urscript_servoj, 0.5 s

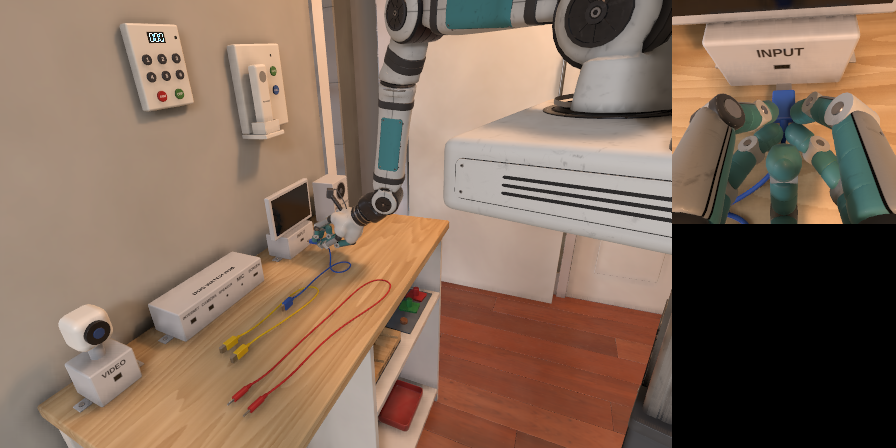R joints 17 76 92 -40 -44 158, 704 -73 39, 76 24 -60, -33 -65 -68, 18, tips 0 -21 148, 21 -6 146, 7 5 145, 13 -17 94, -7 -5 144. Torso joints 868. Base. Camera -38 570 512, 67 -63 -39, -71 -70 -9
servoj([0.2889, 1.3316, 1.6107, -0.7020, -0.7669, 2.7521])
rq_move(226)
set_thumb([0.000, -0.021, 0.148])
set_index([0.021, -0.006, 0.146])
set_middle([0.007, 0.005, 0.145])
set_ring([0.013, -0.017, 0.094])
set_little([-0.007, -0.005, 0.144])
set_torso([0.868])
set_base([0.000, 0.000, 0.0000])

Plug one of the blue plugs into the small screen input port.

servoj([0.2817, 1.3419, 1.5965, -0.6947, -0.7627, 2.7516])
set_middle([-0.005, -0.006, 0.134])
set_ring([0.013, -0.017, 0.093])
set_little([0.007, 0.003, 0.134])
set_base([0.000, 0.000, 0.0004])
